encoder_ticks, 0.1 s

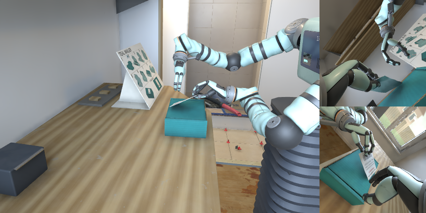R joints 58 27 -22 75 106 -106 -17, 563 -98 126, 7 0 -100, 8 100 1, 29, tips 13 19 104, 18 60 105, 4 60 105. L joints 45 22 -72 108 -20 -106 119, 491 2 126, 87 1 -50, -50 -1 -87, 0, tips 14 -33 105, 22 -39 105, 4 -45 104. Torso joints 275. Base. Camera 503 919 416, 13 -93 -35, -99 -14 0
2705,2355,1802,2903,3250,845,1854,29,13,19,104,18,60,105,4,60,105,2561,2298,1231,3282,1826,839,3407,0,14,-33,105,22,-39,105,4,-45,104,275,0,0,2048

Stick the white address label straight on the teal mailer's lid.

2705,2355,1802,2903,3249,845,1854,30,13,18,104,18,61,105,4,61,105,2544,2293,1219,3270,1806,842,3421,0,19,-49,99,16,-30,101,4,-40,102,275,0,0,2048
